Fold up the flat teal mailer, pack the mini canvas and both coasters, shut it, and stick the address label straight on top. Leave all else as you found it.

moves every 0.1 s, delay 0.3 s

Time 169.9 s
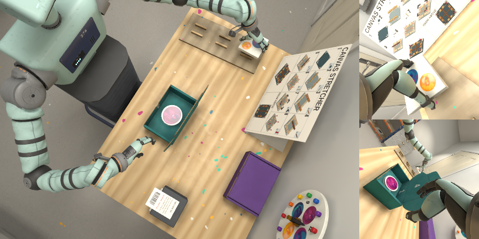C579 R473715264541591504560469574050t513508604i518571605m503571605e378713238 L584737380498599510411493545081t510506604i519395594m503395596e504713425

L458489481500515500500
L455492479499517500500
L452495477499518501500
L450496476500519501500
L449496476500519501500e495509500
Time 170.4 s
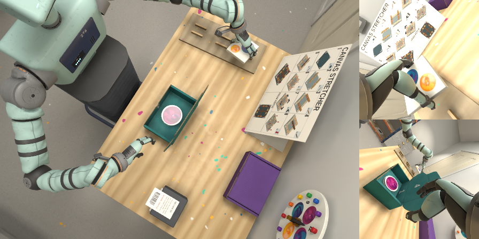C579 R473715264541591504560469574050t513508604i518571605m503571605e378713238 L568734373501599511422494562081t510506604i519395594m503395596e501717430

L449497475500519501500
L449498475499519501500
L449497476499519501500
L449497475500519501500e499505490
L451498472500520501500e501506483
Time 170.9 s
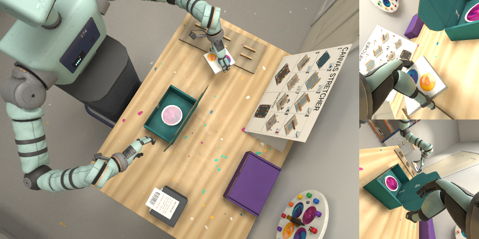C579 R473715264541591504560469574050t513508604i518571605m503571605e378713238 L542732360505599510448494585081t510506604i519395594m503395596e497721433

L454499469500520501500e503506477
L461500463500521501500e505506469
L468501459499521501500e504505462
L472501456499521501500e502504458
L475501455499522500500e501503455
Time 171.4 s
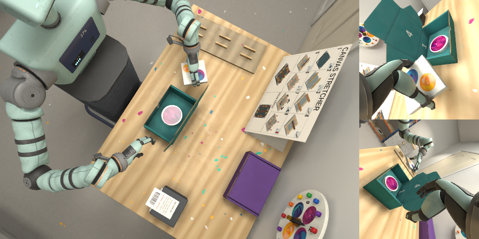C579 R473715264541591504560469574050t513508604i518571605m503571605e378713238 L515732345508599508481494598081t510506604i519395594m503395596e497724426

L476502455499522500500e498501454
L477503456499521500500e495500454
L480507460499518500500e491502460
L483515467499515500500
L490523481499509500500
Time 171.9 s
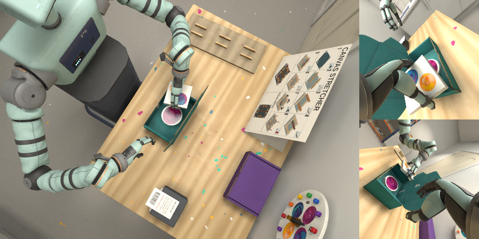C579 R473715264541591504560469574050t513508604i518571605m503571605e378713238 L501734320510599504522494597081t510506604i519395594m503395596e499725404

L496529495
L499529501
L500526502
L499519502e489512502
L499513501e491509500
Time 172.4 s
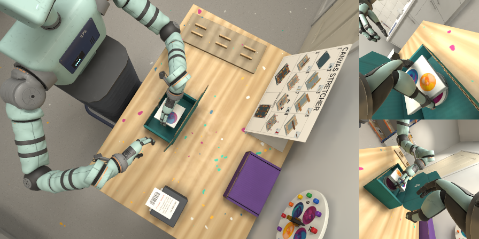C579 R473715263541591505560469574050t513508604i518571605m503571605e378713238 L494744306510599502543494590081t510506604i519395594m503395596e493729391

L499506501
hold
hold
hold
Lt502493502i500503502m500502501
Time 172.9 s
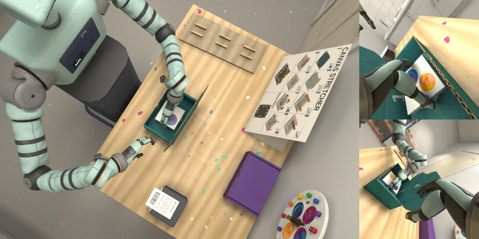C579 R473715264541591505560469574050t513508604i518571605m503571605e378713238 L494754306510599502543494590081t509506604i519395594m503395596e488734392

Lt501500500i500500501m500501500
L500498501t500501499i500499499m500499499
Lt498501499
L500489502t499500500
L500474502
L500463502t501500500i500501501
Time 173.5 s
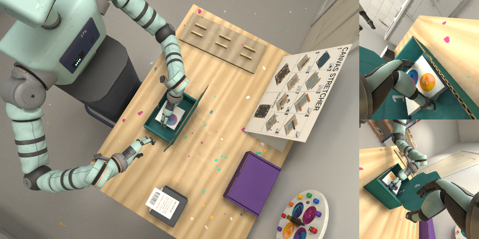C579 R473715264541591505560469574050t513508604i518571605m503571605e378713238 L494754306510599502543494590081t510508603i519393594m503394596e488734392

L500459502t502508496i500503502m500502501
L501459508t502512495i499503502m500503502e516480498
L501460517t503512494
L501470518t502509496i499502501
L501485510t502505497m500501500
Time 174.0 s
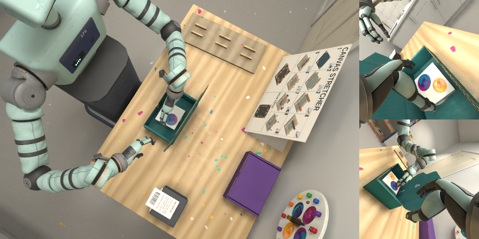C579 R473715264541591504560469574050t513508604i518571605m503571605e378713238 L494740306510599501543494590081t509509602i519394594m503394596e494727391

Lt501503498
L499499501
hold
L504496506497500500500t500496503i500506504m500506504
L514490514492499499500t500489507i500511507m500511507
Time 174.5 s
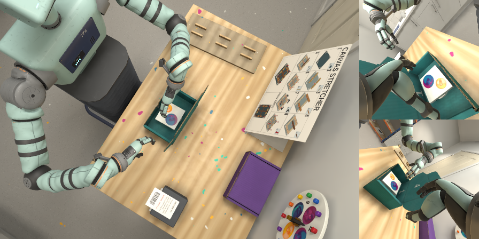C579 R473715264541591504560469574050t513508604i518571605m503571605e378713238 L495728312510599501543494590081t513523596i518397596m503397597e500720393

L520486519489499499500t500489507i500512508m500512508
L521486521488499499500i500512506m500512505e495512521
L521486521488498499500t500494503i500513504m500513502e493513520
L521486520488498499500t500490502i500511502m500512500e493511519
L520486520488499499500t500488502i500509501m500512500e493509517
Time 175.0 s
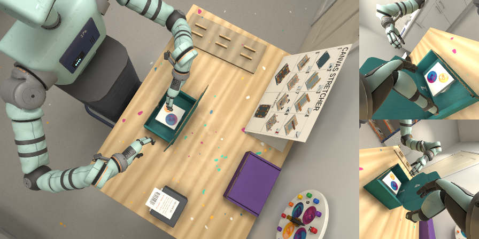C579 R473715264541591505560469574050t513508604i518571605m503571605e378713238 L501724317511599489542505591081t513514602i518408603m503408604e500722400

L521487520488499499500t500488501i500511500m500511500
R507500502500497500500 L523488518489503499500t500488500m500505500
R521501503500491500500 L527491514491510499500t500496500i500502500m500504500
R529502502500482500500 L531496507494519500500t500496500i500502500
R527502499500474500500 L532501500498528500500t500497500e520473480
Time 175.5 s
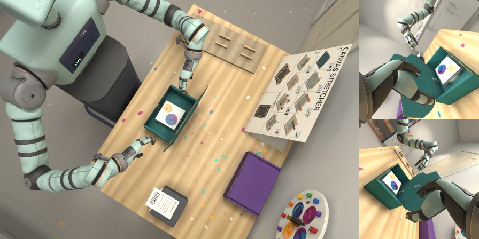C579 R473715264541591505560469574050t513508604i518571605m503571605e378713238 L513717327513594467540526588060t513499605i517426606m503426605e496728410

R521501496500470500500 L526502494499534499500t501483499i500511499m500505499e523464470
R516500495499469499500 L516501490499535499500t500499500i500499500m500501500e521458465
R513499501499476499500 L505500486500527499500t500502500i500498500e514464465
R513499511500489500500 L495499482500515500500
R509500515500504500500 L489500485500497500500m500499500
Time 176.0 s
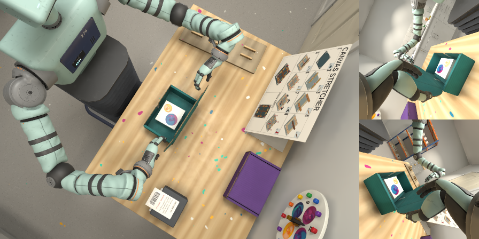C579 R486717264536591520529469591050t513508604i518571605m503571605e399710240 L527717328496591458572532562047t513490605i517431606m503430605e503718404

R503499512499517500500 L488499493501478499500
R497498511499527500500 L487498500501467500500
R494498512500534500500e469520497 L487498502500463500500e480538521
R494499513500536500500e471517499 L486499500500463500500e478535515
R496499514500537500500e478511499 L485499498500463500500e479529510
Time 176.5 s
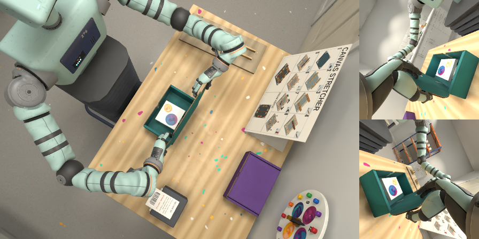C579 R492718268535591521524470592050t513508604i518571605m503571605e407708243 L525717320495591459575531559051t512492605i517429606m503429605e504714397

R500499518500536499500e490508501 L483499493500464500500m499500500e481523502
R504499525500533499500m500501501e507509507 L480500486500467500500t502493500i500503500m500502500e483518491
R509498528500524499500t502503500 L479499480500476500500t502486499i500507499m500504499e487511482
R514498526500512499500 L482499477500488500500t502481498i500510499m500505499e492504478
R512499519500504500500t503505501 L487499481t501500500i500497500m500497500e496501482
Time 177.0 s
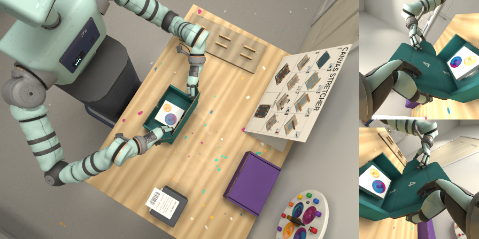C579 R490718276541591494576470557052t511506604i518571605m503570605e394715241 L518717318522591465520531593053t511495604i517429606m503430605e494731405

R506499509 L493499491t501506500
R499497501501500500500 L498497501499501501500t502509500
R496497500t502504500 Lt502505500
hold
Lt502501501
